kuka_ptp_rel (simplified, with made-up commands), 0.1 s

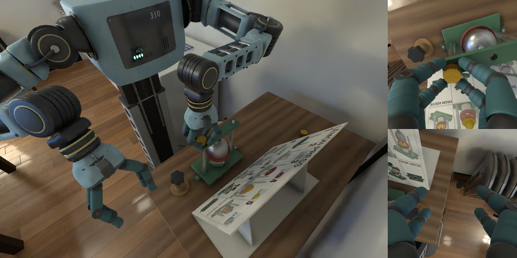R joints 11 76 -10 136 -116 77 -53, 444 -278 260, 49 10 -86, 20 -98 0, 69, tips 19 -43 131, 19 42 131, -19 43 131, -19 -42 131. L joints 77 12 -83 99 -102 96 159, 390 -35 204, 0 0 -100, 29 96 0, 16, tips 19 16 131, 19 -16 131, -19 -16 131, -19 16 131. Torso joints 772. Base. Camera 655 -251 620, -56 40 -73, 64 76 -7

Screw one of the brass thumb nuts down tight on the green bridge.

R: GRIP(69.3)
L: GRIP(6.3)
